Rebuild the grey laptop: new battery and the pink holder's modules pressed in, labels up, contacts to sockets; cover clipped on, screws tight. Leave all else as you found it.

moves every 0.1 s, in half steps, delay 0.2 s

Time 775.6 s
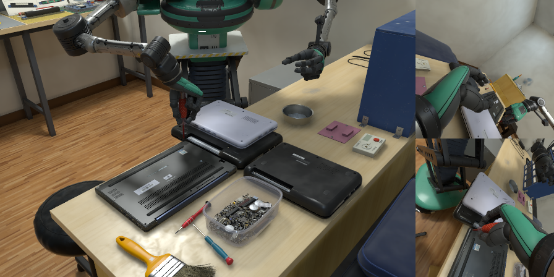C531 R481624481492598484577517562009t516533624i524559625m507556625r490543556l478542551e402573520 L558594509410500456456500590042t515482624i523425626m506425625r490460566l479461560e615562624

R498510499500512500500
R498512499500510500500
R498512499500506500500
hold
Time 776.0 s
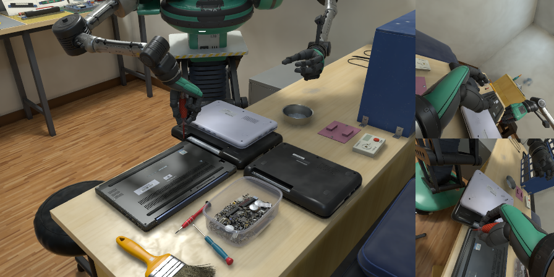C531 R481624481491598484582517555009t516533624i524558625m507556624r490543556l478542551e401573521 L558594509410500456456500590042t515482624i523425626m506425625r490460566l479461560e615562624

hold
R496512499502512501500
R496512499502522501500
R497512500500526500500e484496510
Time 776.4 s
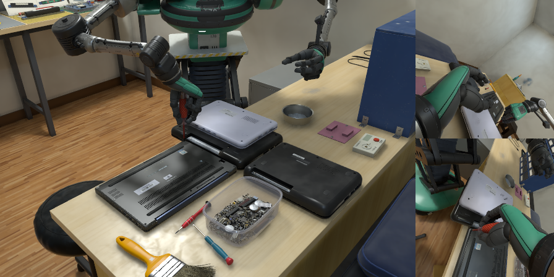C531 R481624481491598484583517553009t516533624i524558625m507556624r490543556l478542551e400573521 L558594509410500456456500590042t515482624i523425626m506425625r490460566l479461560e615562624

R497512500500526500500
hold
R496512499502506501500
hold
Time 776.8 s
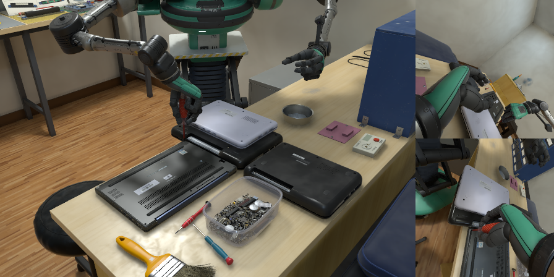C531 R481624481488598486591517538010t515532624i524558625m507556624r490543556l478542551e398572523 L558594509410500456456500590042t515482624i523425626m506425625r490460566l479461560e615562624

hold
R496512502502512501500
R497510500502522501500
R496510499502526501500
